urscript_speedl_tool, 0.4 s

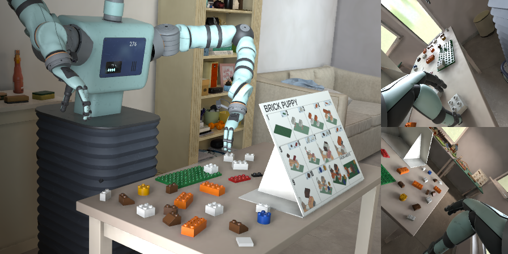R -278 242 1201, -3 100 3, 76 4 -65, 81, tips 13 -10 103, 18 89 104, 3 90 105. L 151 416 1607, 0 100 0, 25 0 97, 58, tips 13 -4 105, 17 -75 106, 4 -75 106. Base. Camera 467, 1 22 98, 100 -5 0

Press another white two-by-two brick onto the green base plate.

speedl(in_tool([0.000, 0.000, 0.000, 0.00, 0.00, 0.00]), a=5) # right
rq_move(0) # right
set_thumb([0.000, 0.000, 0.000]) # right
set_index([0.000, 0.000, 0.000]) # right
set_middle([0.000, 0.000, 0.000]) # right
speedl(in_tool([0.000, -0.001, 0.072, 0.00, 0.00, 0.00]), a=5) # left
rq_move(173) # left
set_thumb([0.000, -0.029, 0.000]) # left
set_index([0.000, 0.034, 0.000]) # left
set_middle([0.000, 0.034, 0.000]) # left
set_base([0.000, 0.000, 0.000])
